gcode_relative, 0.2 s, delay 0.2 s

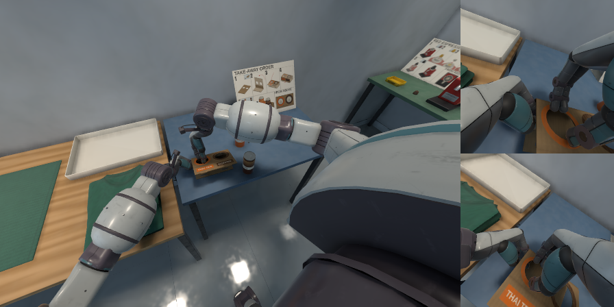R 599 -254 93, -36 15 -92, 92 -13 -38, 34, tips 22 30 153, 30 85 155, 6 85 154. L 622 -227 17, -23 -71 -67, -95 3 31, 0, tips 21 -45 154, 26 -59 153, 9 -55 79. Base. Head -38 50. Camera 117 -46 720, 51 -40 -76, -62 -79 0

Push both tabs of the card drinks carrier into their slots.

T1 G91 G1 X-0.6 Y0.4 Z-1.9 A0.0 B0.0 C0.0 S33.4
